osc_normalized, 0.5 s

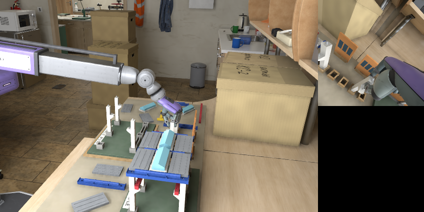R 913 201 153, 0 0 -100, 99 14 0, 0, tips 15 33 122, 17 59 122, 7 32 73, -8 28 67, -17 30 58. Base. Camera 1170 -822 673, -27 88 -38, 95 30 2

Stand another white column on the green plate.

[-0.063, 0.079, 0.226, 0.000, 0.000, 0.000, 1.00, 0.006, 0.002, 0.001, 0.000, 0.000, 0.000, 0.000, 0.004, -0.009, -0.003, 0.004, -0.007, -0.003, 0.006, -0.002, 0.000, 0.000, 0.000]
